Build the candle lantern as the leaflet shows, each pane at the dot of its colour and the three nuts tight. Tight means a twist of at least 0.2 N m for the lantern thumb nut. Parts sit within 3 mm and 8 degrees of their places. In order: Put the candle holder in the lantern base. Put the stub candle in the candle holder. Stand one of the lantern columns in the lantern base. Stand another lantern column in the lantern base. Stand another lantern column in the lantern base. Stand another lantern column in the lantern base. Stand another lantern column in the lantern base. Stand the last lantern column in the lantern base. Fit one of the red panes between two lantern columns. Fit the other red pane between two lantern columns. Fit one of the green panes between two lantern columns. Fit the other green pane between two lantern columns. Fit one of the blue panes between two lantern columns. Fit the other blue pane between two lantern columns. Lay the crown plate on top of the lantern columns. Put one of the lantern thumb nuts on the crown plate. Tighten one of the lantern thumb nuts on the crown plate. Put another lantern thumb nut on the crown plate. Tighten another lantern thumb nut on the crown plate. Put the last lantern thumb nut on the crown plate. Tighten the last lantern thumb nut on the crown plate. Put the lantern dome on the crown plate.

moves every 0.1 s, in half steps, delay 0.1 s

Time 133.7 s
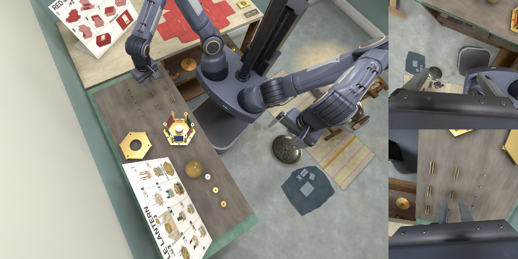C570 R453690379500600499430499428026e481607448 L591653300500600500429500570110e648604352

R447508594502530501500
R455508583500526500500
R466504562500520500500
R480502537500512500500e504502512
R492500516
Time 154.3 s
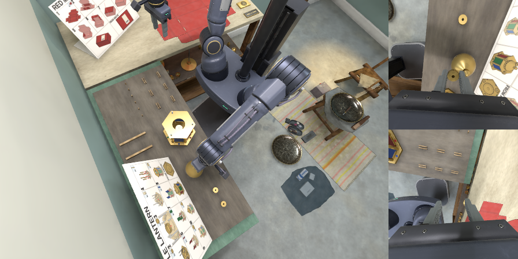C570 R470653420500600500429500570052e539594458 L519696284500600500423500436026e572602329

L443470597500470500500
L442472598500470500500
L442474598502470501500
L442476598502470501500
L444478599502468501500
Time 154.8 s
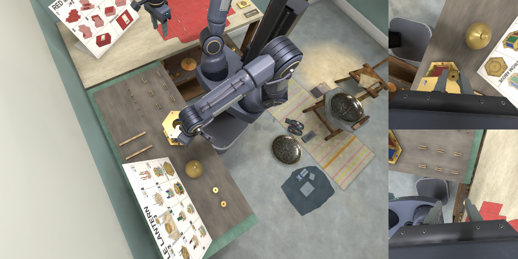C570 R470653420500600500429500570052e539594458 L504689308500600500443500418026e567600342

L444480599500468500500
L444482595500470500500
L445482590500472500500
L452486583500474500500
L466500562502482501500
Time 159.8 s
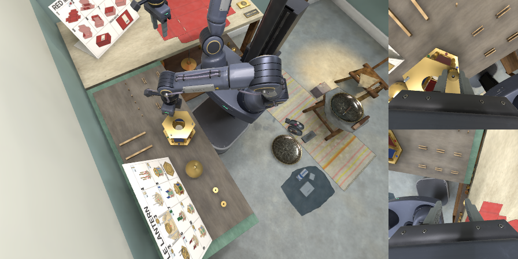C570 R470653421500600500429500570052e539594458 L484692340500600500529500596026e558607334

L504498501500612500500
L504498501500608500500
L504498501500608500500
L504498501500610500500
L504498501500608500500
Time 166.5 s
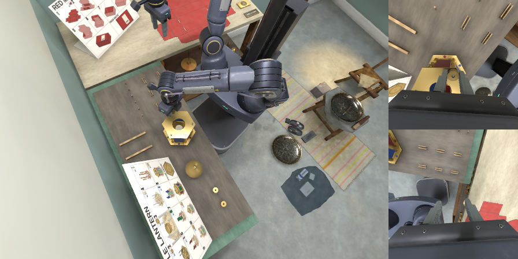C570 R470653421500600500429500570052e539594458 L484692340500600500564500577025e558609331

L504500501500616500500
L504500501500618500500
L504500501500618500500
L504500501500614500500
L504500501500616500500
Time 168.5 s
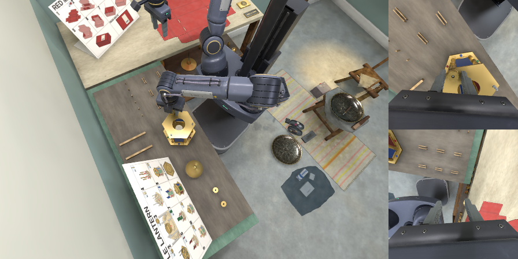C570 R470653420500600500429500570052e539594458 L484692340500600500599500483034e558613324

L502498501500386500500
L502498501500386500500
L503498499500384500500
L503498499500382500500
L503498499500384500500
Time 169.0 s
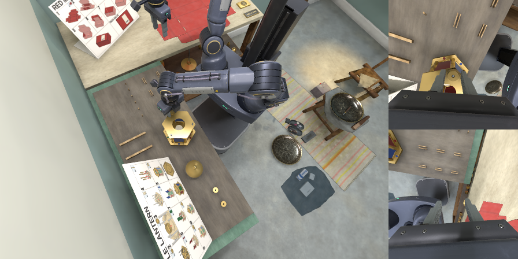C570 R470653420500600500429500570052e539594458 L484692339500600500564500577034e558609331

L502500501500384500500
L503500502500384500500
L503498502500386500500
L503498499500384500500
L503498499500384500500
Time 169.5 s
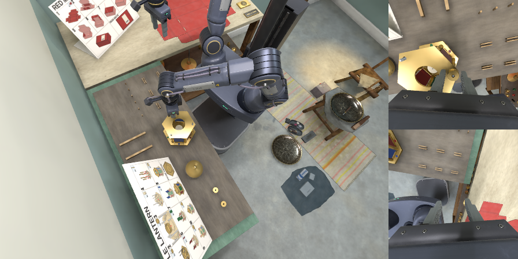C570 R470653420500600500429500570052e539594458 L484692340500600500467500594034e558606339

L503500499500384500500
L502498501500386500500
L502500501500384500500
L503498499500386500500
L503498499500382500500
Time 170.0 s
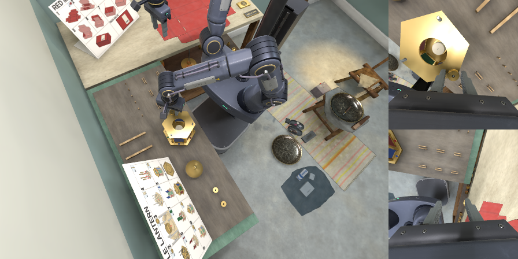C570 R470653421500600500429500570052e539594458 L484692340500600500402500521034e557604348

L504498501500390500466
L503498502500402500500
L503498499500422500500
L503498499500458500500
L504500501500484500500
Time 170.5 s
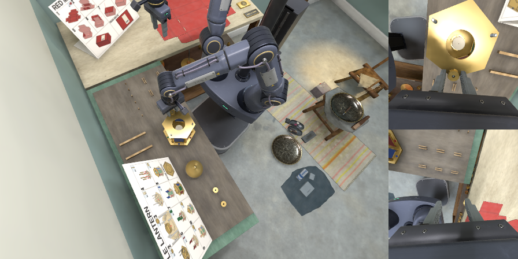C570 R470653421500600500429500570052e539594458 L484692339500600500424500435026e555604356

hold
hold
hold
hold
L503500499500528500500
L503500499500560500500
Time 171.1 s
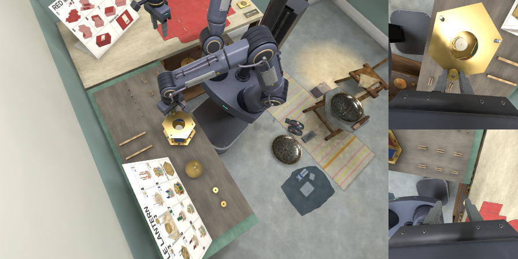C570 R470653421500600500429500570052e539594458 L484692339500600500428500431025e555604357

L504500501500588500500
L504500501500606500500
L504500501500616500500
L504500501500616500500
L504500501500616500500
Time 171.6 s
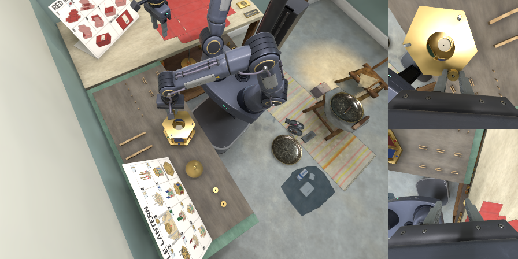C570 R470653420500600500429500570052e539594458 L484692339500600500400500509025e556604350

L504500501500618500500
L504500501500618500500
L504500501500618500500
L504500501501618498500
L504500501501616498500
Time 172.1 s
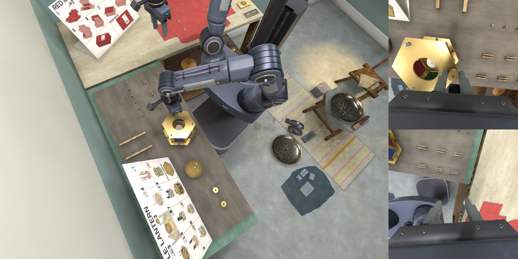C570 R470653421500600500429500570052e539594458 L484692339500600499457500590025e558605341

L504500501501616498500
L504500501500618500500
L504500501500618500500
L504500501500616500500
L504500501500616500500
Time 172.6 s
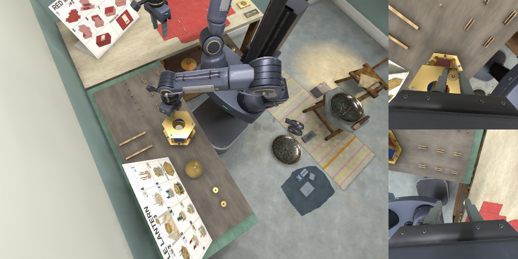C570 R470653421500600500429500570052e539594458 L484692340500600500556500583025e558608333

L504500501501616498500
L504500501501616498500
L504500501500616500500
L504500501500616500500
L504500501500616500500
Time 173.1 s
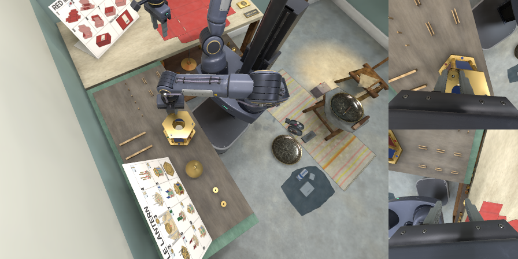C570 R470653420500600500429500570052e539594458 L484692340500600500600500495025e558612325

L504500501500618500500
L504500501501612498500
L504500501501598498500
L504500501500578500510
L503500499500544500509
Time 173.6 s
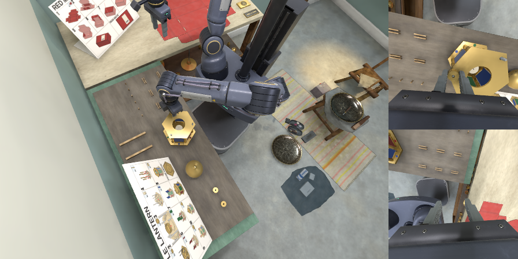C570 R470653420500600500429500570052e539594458 L484692340500600500553500415025e558616319

hold
L503498499
L502498501500494500500
L502498501500472500500
L502498501500444500500
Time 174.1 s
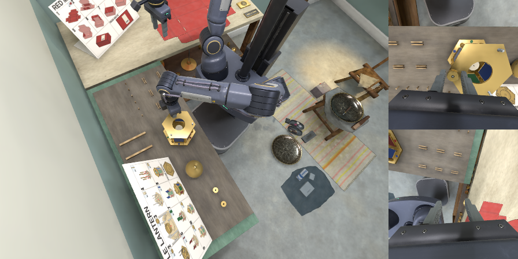C570 R470653420500600500429500570052e539594458 L484692339500600500545500411034e558617318

L503498499500414500500
L503498499499394502500
L502498501499388502500e502484518
L502498501500384500500
L503500499500382500500
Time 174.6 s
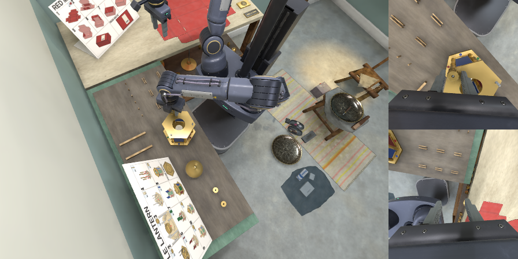C570 R470653421500600500429500570052e539594458 L484692340500600500596500473034e558614322

L502498501500384500500
L503498502500386500500
L503498499500382500500
L503500499500382500500
L502498501499386502500
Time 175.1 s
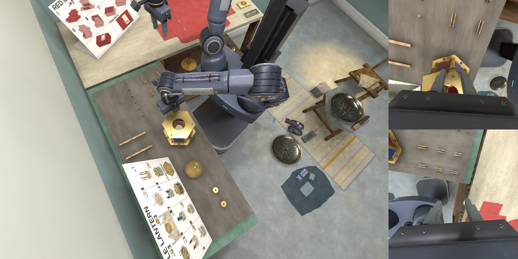C570 R470653421500600500429500570052e539593458 L484692339500600500572500569034e558610329

L502498501500382500500
L503498499500384500500
L503500499500382500500
L504498501500382500500
L504498501500386500500
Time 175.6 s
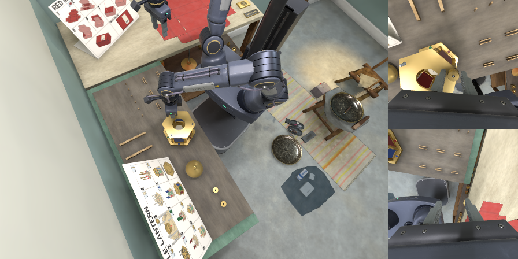C570 R470653420500600500429500570052e539593458 L484692340500600500477500597034e558606337

L503498499500384500500
L502500501500384500500
L502498501500386500500
L502498501500384500500
L503498499499386502500
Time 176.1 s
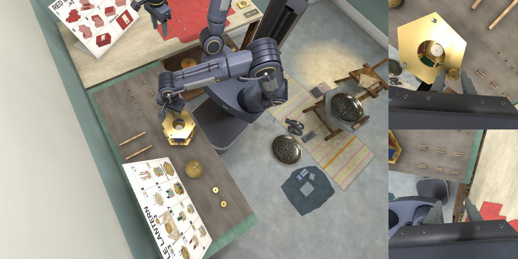C570 R470653421500600500429500570052e539593458 L484692340500600500404500530034e557604345

L503500499500384500500
L503498499500388500466
L502498501500404500500
L502498501500422500500
L503500499500456500500
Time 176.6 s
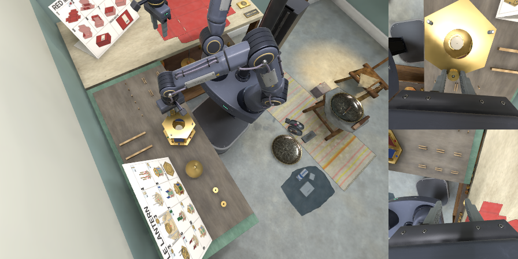C570 R470653420500600500429500570052e539593458 L484692340500600500420500440026e555604354

hold
hold
hold
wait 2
L504500501500526500500
L504500501500556500500
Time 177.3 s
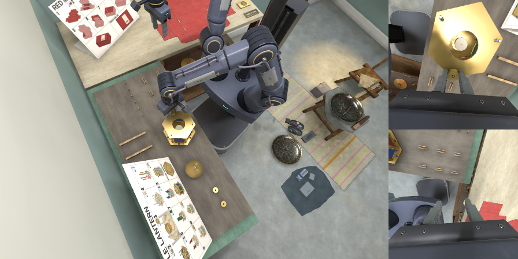C570 R470653421500600500429500570052e539593458 L484692340500600500428500430026e555604356

L504500501500584500500
L504500501500602500500
L503500499500610500500
L503500499500612500500
L503500499500610500500
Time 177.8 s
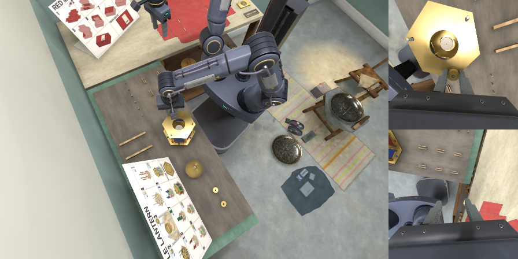C570 R470653421500600500429500570052e539593458 L484692340500600500400500497026e556604349

L503500499500612500500
L503500499500612500500
L503500499500610500500
L503500499500612500500
L503500499500612500500
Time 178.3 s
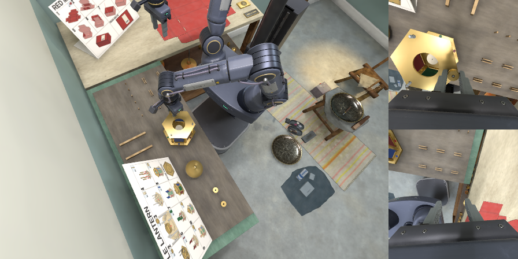C570 R470653421500600500429500570052e539593458 L484692340500600500442500582026e557605341

L503500499500612500500
L503500499500612500500
L504500501500612500500
L504500501500610500500
L504500501500596500500
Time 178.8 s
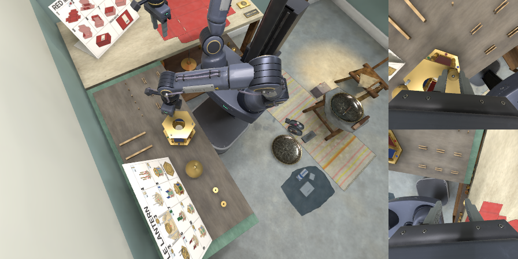C570 R470653420500600500429500570052e539593458 L484692339500600500537501593026e558608333

L504500501500576500500
L504498501500552500500
L504498501500534500500
L504500501500526500500
L504500501500522500500
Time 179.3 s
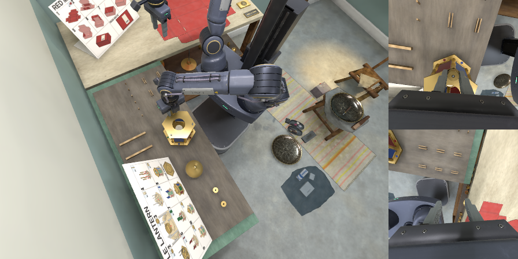C570 R470653421500600500429500570052e539594458 L484692339500600500584500555026e558610328

L504500501500522500500
L504500501500522500500
L504500501500524500500
L504500501500522500500
L504500501500522500500
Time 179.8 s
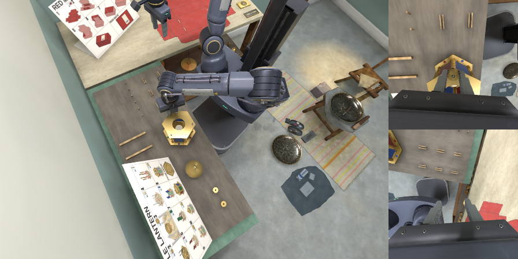C570 R470653421500600500429500570052e539594458 L484692339500600500593500536026e558610327

L504500501500524500500
L504498501500524500500
L504498501500522500500
L504498501500522500500
L504498501500522500500
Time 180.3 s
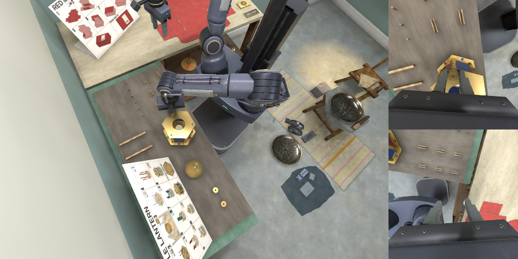C570 R470653420500600500429500570052e539594458 L484692339500600500599500516026e558611325

L504498501500518500500
L504498501500512500500
L504498501500508500500
L504498501500508500500
L503498502500508500500
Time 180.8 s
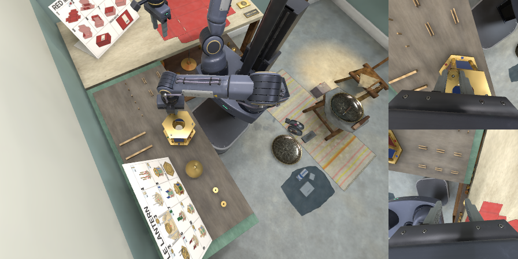C570 R470653420500600500429500570052e539594458 L484692339499600500600501502026e558612324

L503498502500508500500
L503498502500508500500
L504498501501508498500
L504498501501508498500
L504498501500506500500
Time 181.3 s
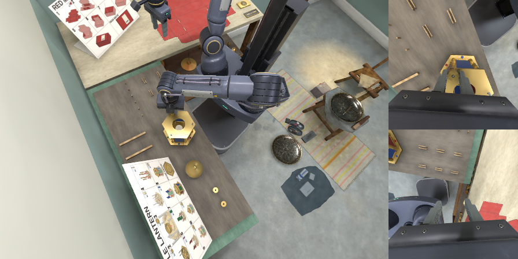C570 R470653420500600500429500570052e539594458 L484692339500600500600500494025e558612324

L503498502500506500500
L503500502500508500500
L504500501500514500500
L504500501500520500500
L504500501500524500500
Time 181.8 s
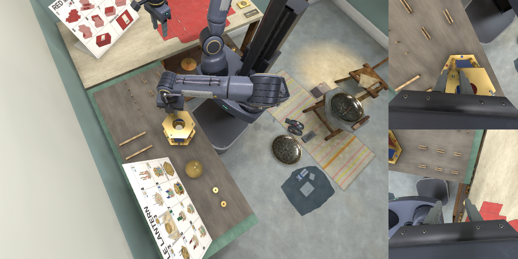C570 R470653420500600500429500570052e539593458 L484692339500600500599500486025e558613323

L504500501500524500500
L504500501500524500500
L504500501500524500500
L504500501500518500500
L503498499500496500500
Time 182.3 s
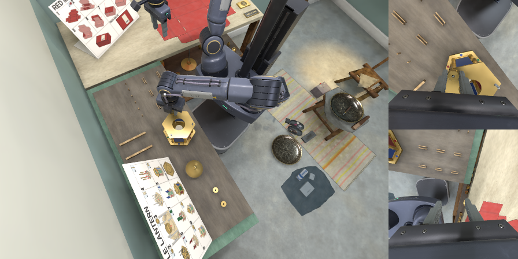C570 R470653421500600500429500570052e539594458 L484692340500600500594500467025e558613322

hold
hold
hold
hold
L503498499500508500500
L503498499500518500500
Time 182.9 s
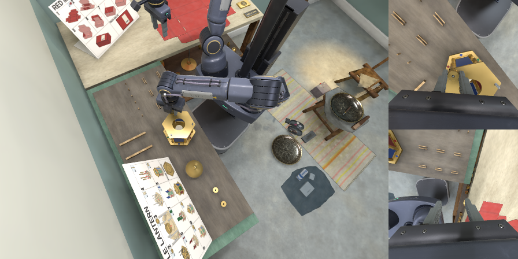C570 R470653421500600500429500570052e539594458 L484692340500600500595500468025e558613322

L503498499500524500500
L503498499500524500500
L503498499500518500500
hold
hold
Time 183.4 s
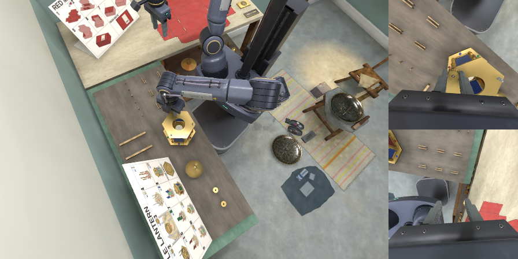C570 R470653421500600500429500570052e539594458 L484692339500600500588500453025e558614321

L503498502499502502510
L503498502499502502509
hold
hold
hold
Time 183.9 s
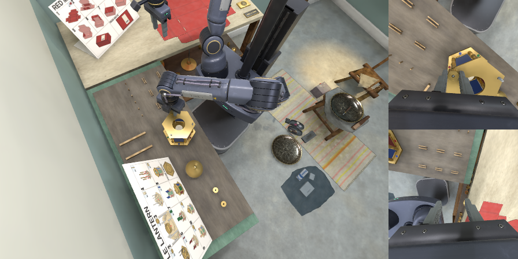C570 R470653420500600500429500570052e539593458 L484692339499600500588500452030e558614321

L503498499
L501496498
L502480497500498500500
L506464494500496500510
L517464478500486500500
